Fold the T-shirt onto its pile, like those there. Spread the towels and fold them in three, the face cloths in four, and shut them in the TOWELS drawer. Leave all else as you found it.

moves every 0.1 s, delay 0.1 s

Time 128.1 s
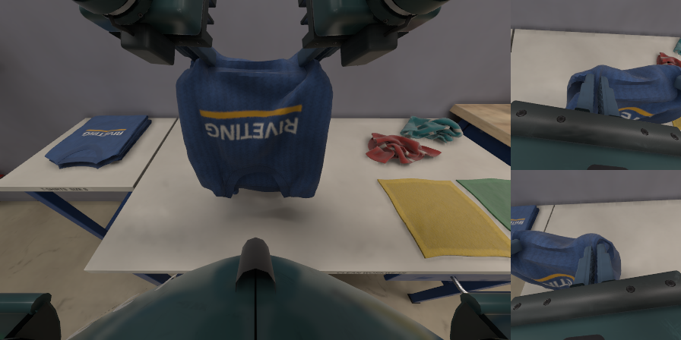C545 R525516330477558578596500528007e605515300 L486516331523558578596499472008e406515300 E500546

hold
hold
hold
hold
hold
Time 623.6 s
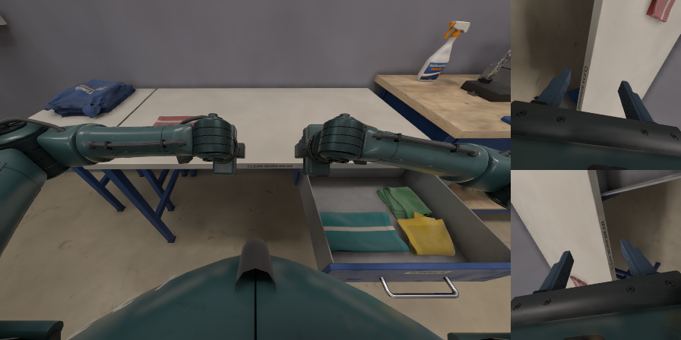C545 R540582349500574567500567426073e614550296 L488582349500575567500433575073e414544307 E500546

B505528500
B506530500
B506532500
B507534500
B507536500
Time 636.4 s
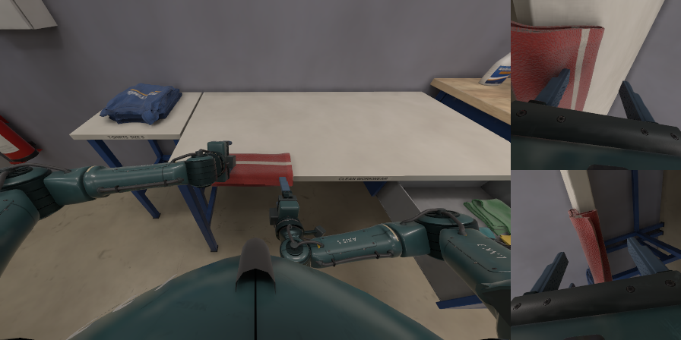C545 R526610337499523597500597477091e600582290 L483595366513552584500415553076e404561298 E500546

hold
R500500505
R500500510
R500500514501500500500
R500500517
R499501520
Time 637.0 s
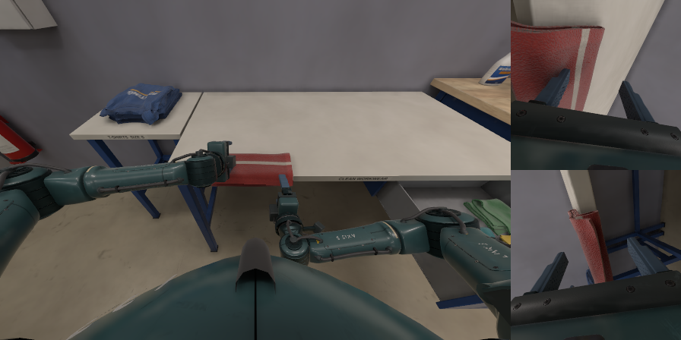C545 R526610341499522597501597478091e600582290 L483595366513552584500415553076e404561298 E500546

R499501522501501500500
R499500522
R500500520e497494507
R501500515
R500501510500499500489
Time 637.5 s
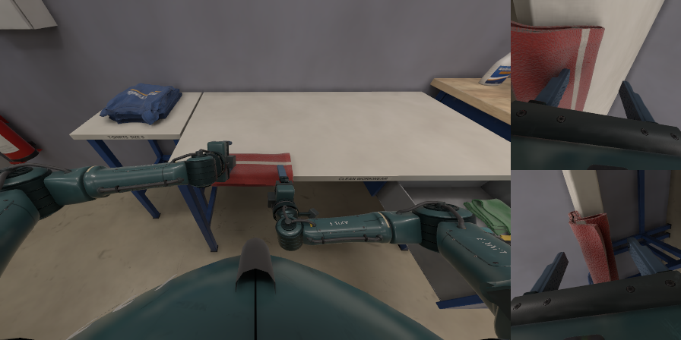C545 R526610352500521598500598479091e598580293 L483595366513552584500415553076e404561298 E500546

R500499504
R500497499500500500478
R500497497
R500497497500500500483
R500497497
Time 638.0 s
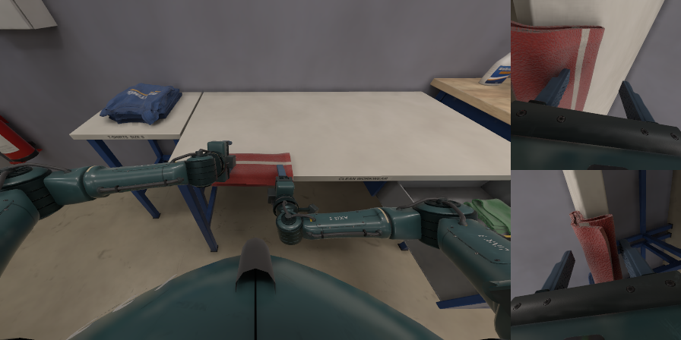C545 R526609354499521598500598479069e599579294 L483595366513552584500415553076e404561298 E500546

R500496496500500500478
R500496496
R500497496500500500476
R500498497
R500498498
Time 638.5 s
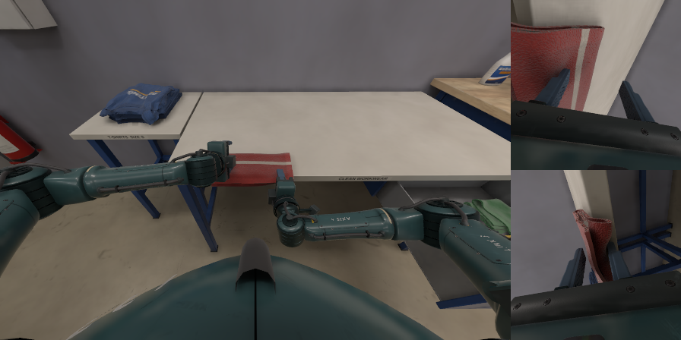C545 R526607352499521598500598479029e599579293 L483595366513552584500415553076e404561298 E500546

R500499499500500500497
hold
R500500500500500500490
R500500500500500500490
R500500500500500500494
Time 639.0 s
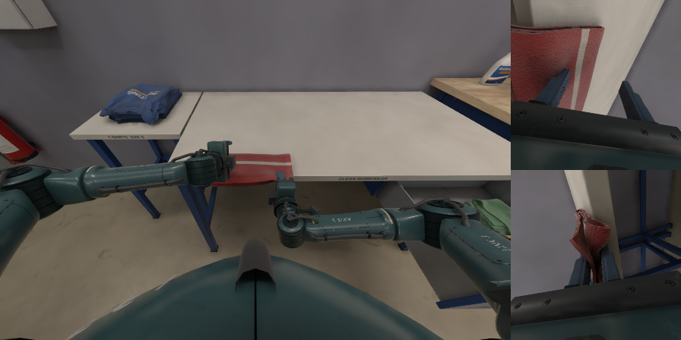C545 R526607352499521598500598479013e599579293 L483595366513552584500415553076e404561298 E500546

R500500500500500500494
R500500500500500500495
R500500500500500500495
R500500500500500500495
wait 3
L500495499
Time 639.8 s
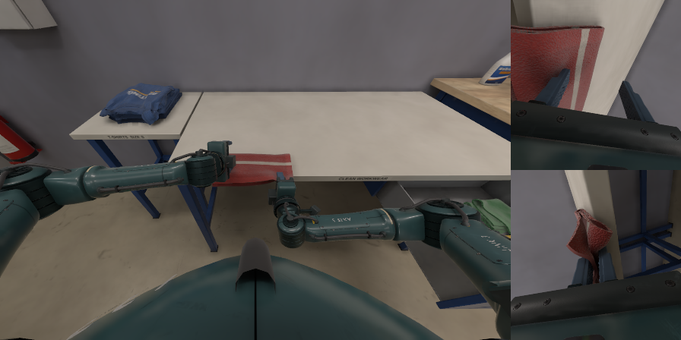C545 R526607352499521598500598479010e599579293 L483595366513552584500415553076e404561298 E500546

L499490497501499500503
L499485493502499500500
L499483487502498500504
L499487478502498501500
L499493471502498501500
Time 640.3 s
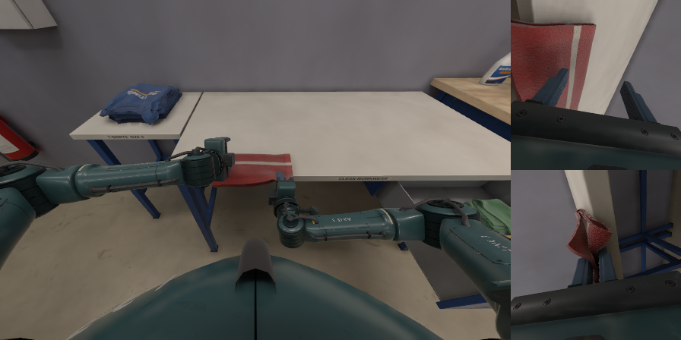C545 R526607352499521598500598479010e599579293 L482589361511551585499414551080e403559298 E500546

L498498467502498501500e500502498
L499499467503498501503
L499502469504497502500
L500508471505496502500
L500515474507495502500
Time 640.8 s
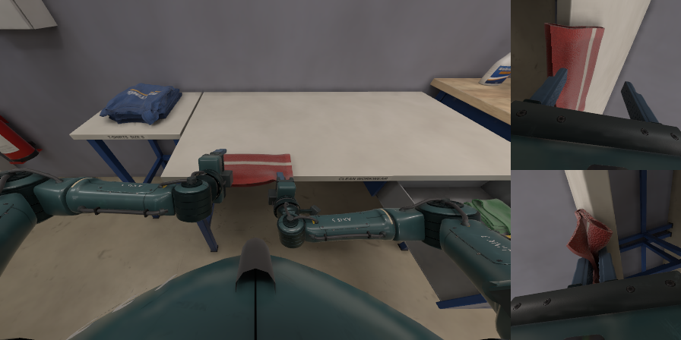C545 R526607352499521598500598479010e599579293 L481589344506546589499411546083e403562297 E500546

L500521479509495502505
L500526487510497502500
L500529494510498501503
L500528499509499500500e506514495
L500525502507500500500
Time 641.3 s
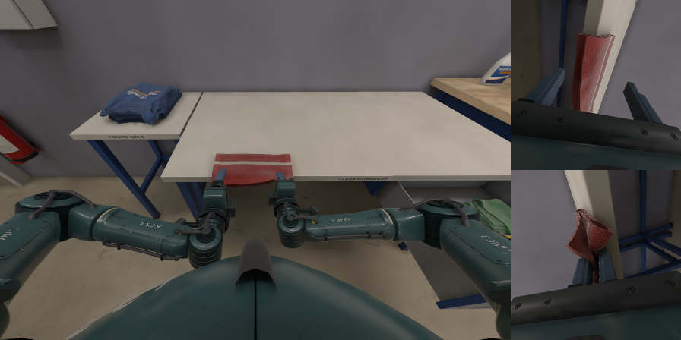C545 R526607352499521598500598479010e599579293 L481602336499530595499405530091e408574294 E500546

R500501500 L500519503505500500500
L500514503504500500500
L500508501
hold
L500500500
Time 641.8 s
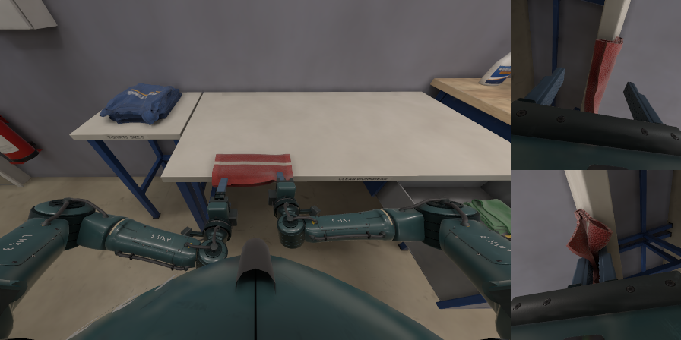C545 R526607352499521598500598479010e599579293 L481609337499522597499403522091e410578293 E500546

hold
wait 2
L500500504
L500500508
L500500513
L500500517501500501500
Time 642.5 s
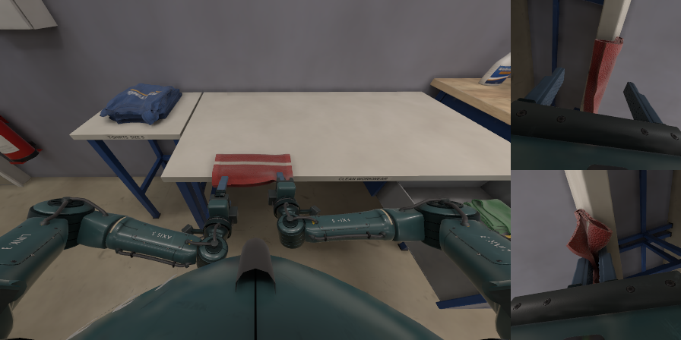C545 R526607352499521598500598479010e599579293 L482609339499523597499403523091e410578293 E500546

L500500520
L500500521e502494506
L500501520e502494506
L500501517501500500500e502496504
L500500513
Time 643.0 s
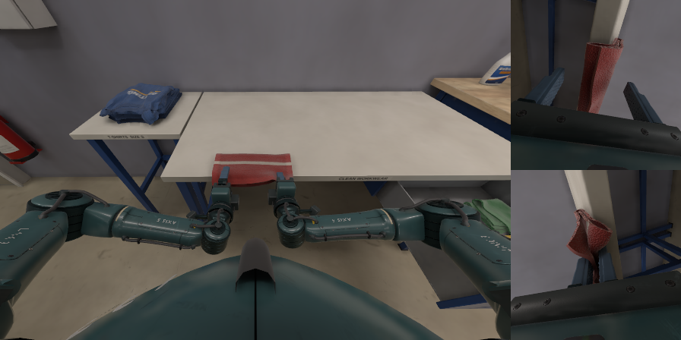C545 R526607352499521598500598479010e599579293 L481609350499521598500402521091e410575295 E500546

L500500510500500500489
L500499504
L500498500500500500482
L500497497
L500496497500500500484
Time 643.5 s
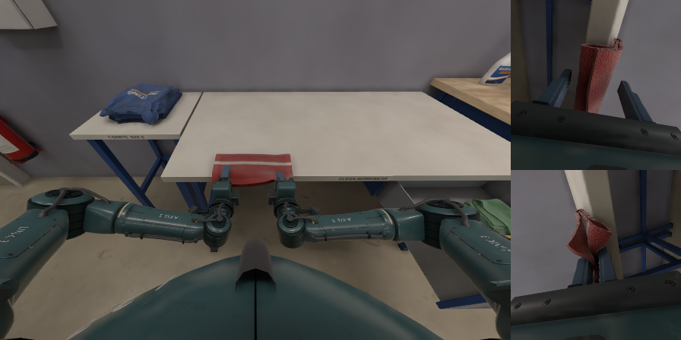C545 R526607352499521598500598479010e599579293 L481609353499521598500402521069e411574296 E500546

L500496496
L500497497500500500478
L500497498
L500497498500500500476
L500497499
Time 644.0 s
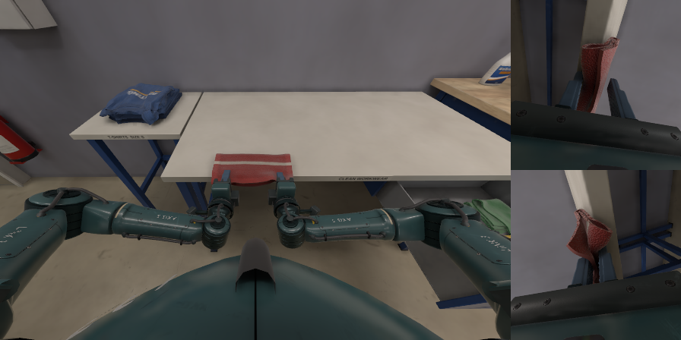C545 R526607352499521598500598479010e599579293 L481607351499521598500402521034e410574296 E500546

L500498499
L500499499500500500497
hold
hold
L500500500500500500490
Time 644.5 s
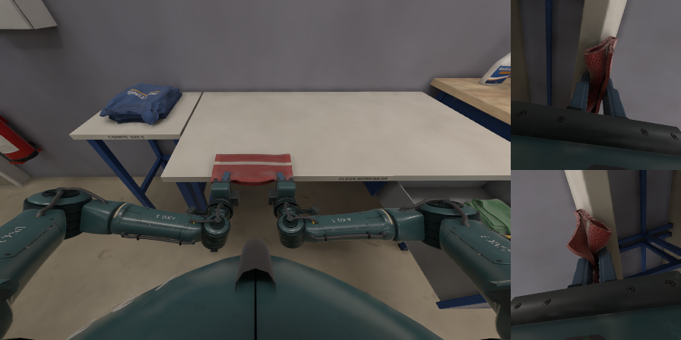C545 R526607352499521598500598479010e599579293 L481606351499521598500402521020e410574296 E500546

L500500500500500500490
L500500500500500500493
L500500500500500500494
L500501500500500500495
L500501500500500500495
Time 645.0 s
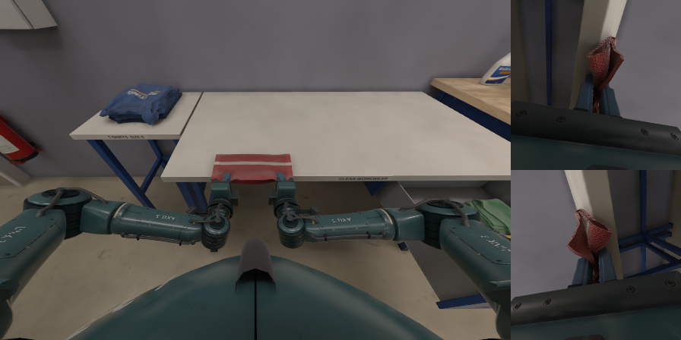C545 R526607352499521598500598479010e599579293 L481606351499521598500402521010e410574296 E500546

L500501500500500500495
hold
hold
L500500500
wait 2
R500495499499500500500 L500496500499500501500
R500490499498500500500 L500490499498500501500
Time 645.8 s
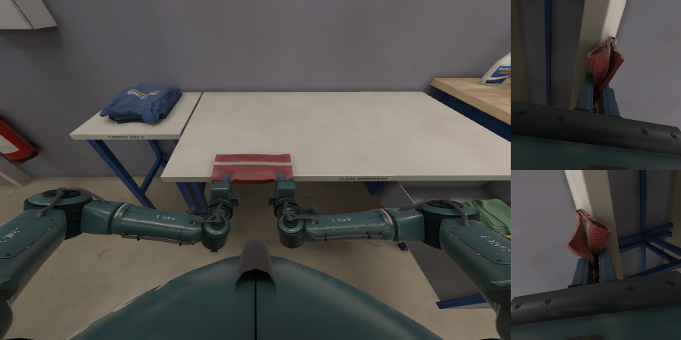C545 R526607352499521598500598479010e599579293 L482606351499521598500402521009e410574296 E500546

R500483499496500500500 L500484499496500500500
R500479499495500500500 L500480500494501500500e495485505
R500475500493500500500 L500475501492500500500e495481507
R500474502491500500500 L500473503491500500500e496481507
R500473504489500500500 L500473504490500500500e497480507
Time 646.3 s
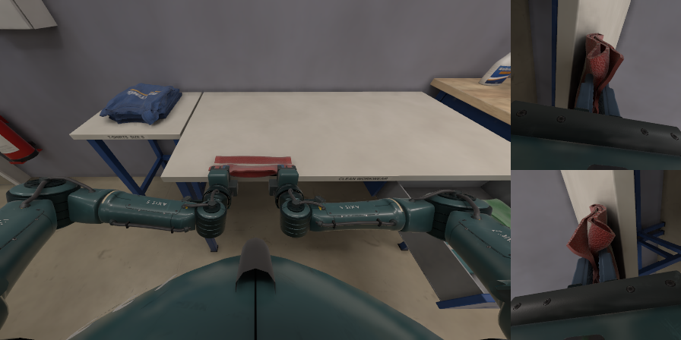C545 R526596351499530595500595470010e601574295 L482596351499531595500405531009e408568298 E500546

R500474505489500499500 L500474505489500500500
R500473505489500499500e498478512 L500473505489500501500
R499473504489500500500 L500473505489500501500
R499475503490500500500 L500475504490500500500
R500478503492500500500 L500479503492500500500
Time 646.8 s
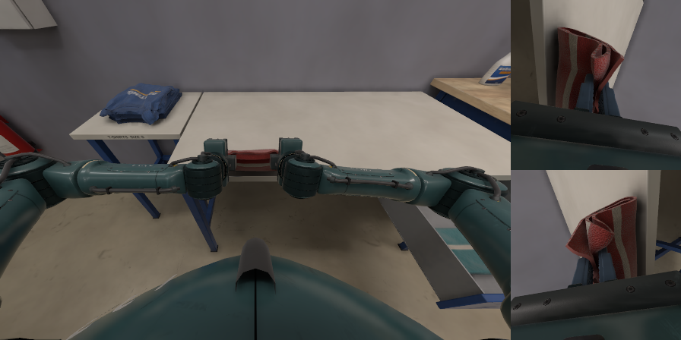C545 R525581354500549587500587451010e600564301 L482581354499549587500413549009e407557302 E500546

R500482502494500500500 L500483502494500500500
R500487501496500500500 L500487502495500500500
R500494501498500500500 L500493501
L500498500
hold
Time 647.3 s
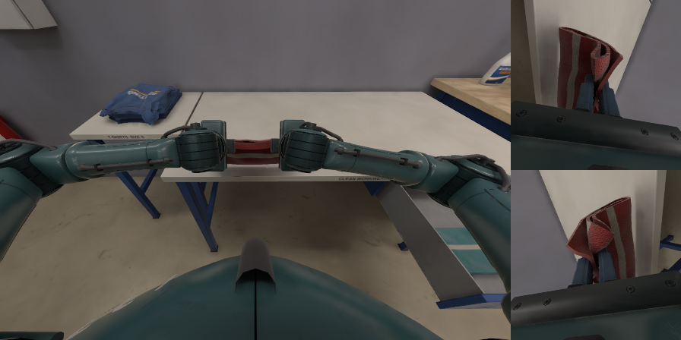C545 R525575355500556583500583444010e599559304 L482574354500556583500417556009e407551303 E500546

hold
hold
R500500500499500500500
hold
hold
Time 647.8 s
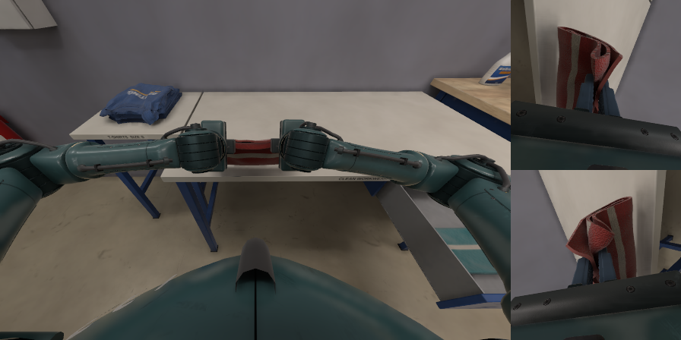C545 R525575355500556583500583444010e599559304 L482574354500556583500417556009e407551303 E500546

hold
hold
hold
hold
hold
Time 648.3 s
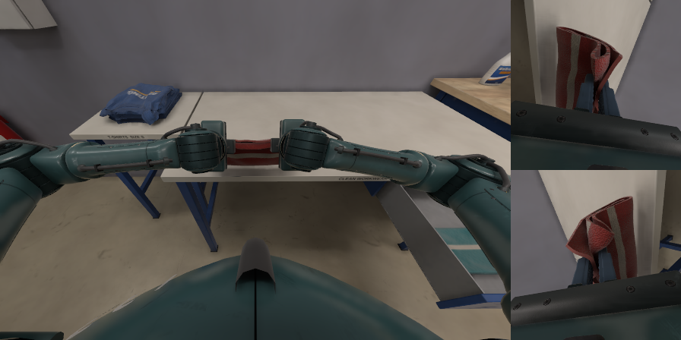C545 R525575355500556583500583444010e599559304 L482575354500556583500417556009e407551303 E500546

hold
hold
hold
hold
hold
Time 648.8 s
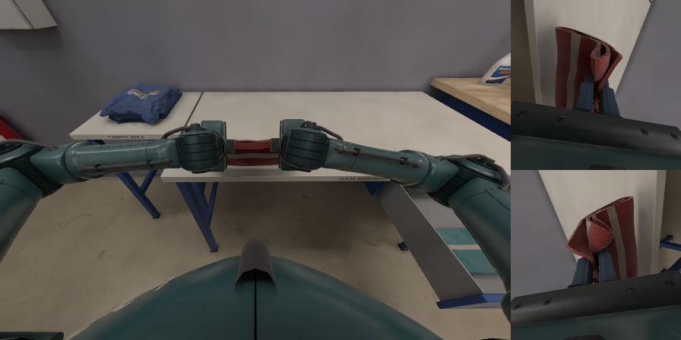C545 R525575355500556583500583444010e599559304 L482575354500556583500417556009e407551303 E500546

hold
hold
B500499500
B499496500
B498491500
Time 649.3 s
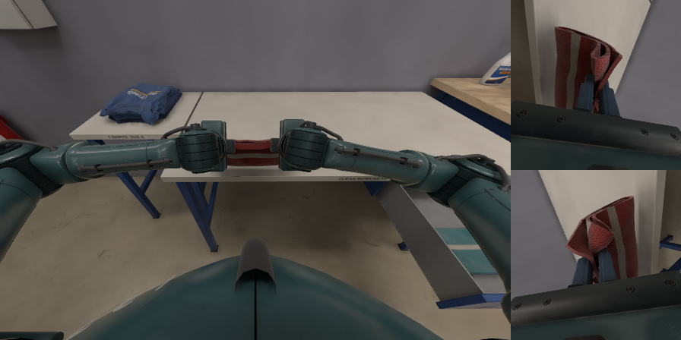C545 R525575355500556583500583444010e599559304 L482575354500556583500417556009e407551303 E500546

B497487500
B496484500
B496481501
B495477501
R501500500 B494474501
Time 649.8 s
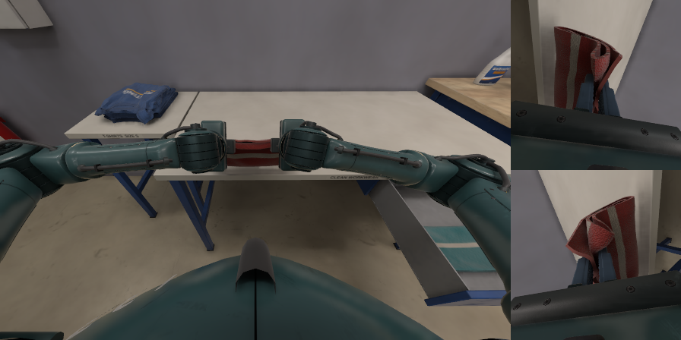C545 R525575355500556583500583444010e598559304 L482574354500556583500417556009e406551304 E500546

B493471500
B493468501
B493466501
B492465501
B492463500
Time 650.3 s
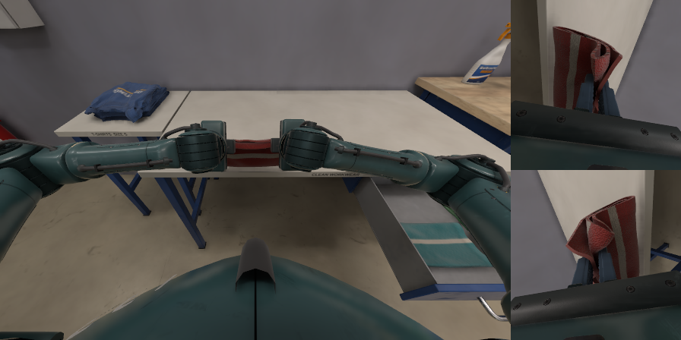C545 R525575355500556583500583444010e597559304 L482575354500556583500417556009e405551304 E500546

B492462501
B492461501
B491461501
B491461501
B491462501
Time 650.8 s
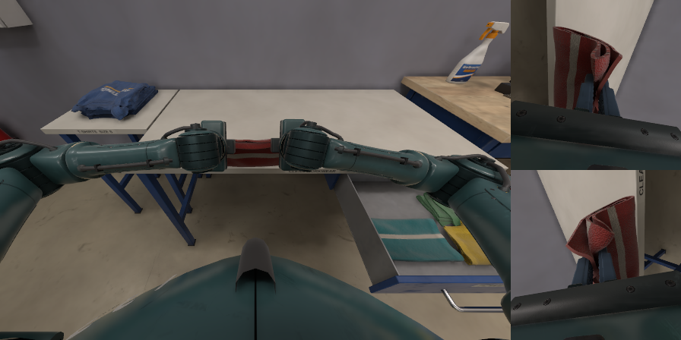C545 R525575355500556583500583444010e597559304 L482574354500556583500417556009e405551304 E500546

B492463501
B492464500
B492466501
B493468501
B494471501
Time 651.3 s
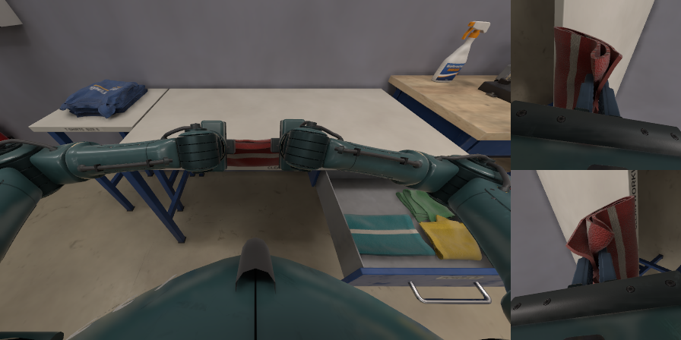C545 R525575355500556583500583444010e597559304 L482574354499556583500417556009e406551304 E500546

B494474500
B495477500
B496480500
B496484501
B497487501
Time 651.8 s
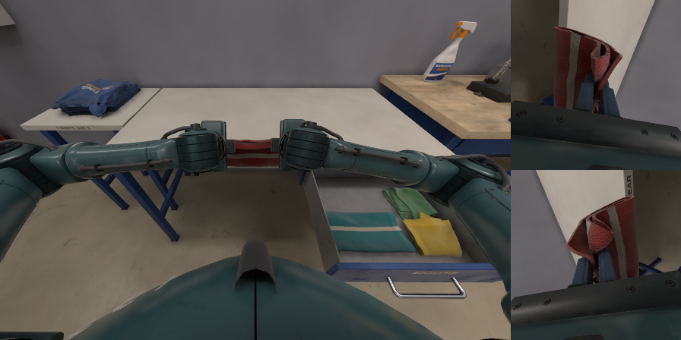C545 R525575355500556583500583444010e598559304 L482574354499556583500417556009e406551303 E500546

B498491500
B499495500
hold
B500497500
B500494500
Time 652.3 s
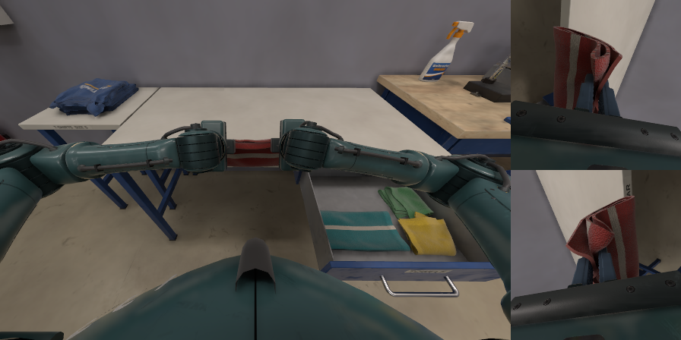C545 R526574355500556583500583444010e599559304 L482574354500556583500417556009e407551303 E500546

B500490500
B500487500
B500483500
B500480500
B500478500
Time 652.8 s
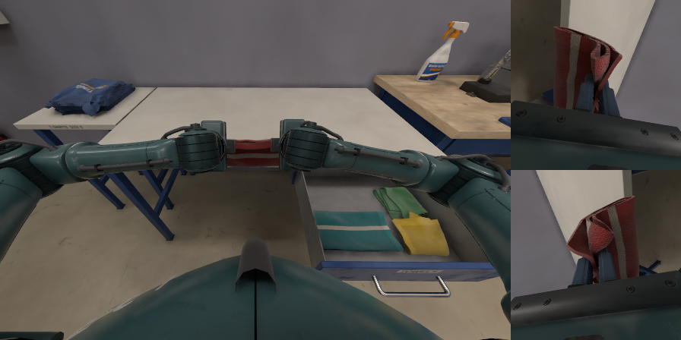C545 R526574355500556583500583444010e598559304 L482575354500556583500417556009e406551303 E500546

B500475500
B500472499
B500470499
B500468500
B501466500
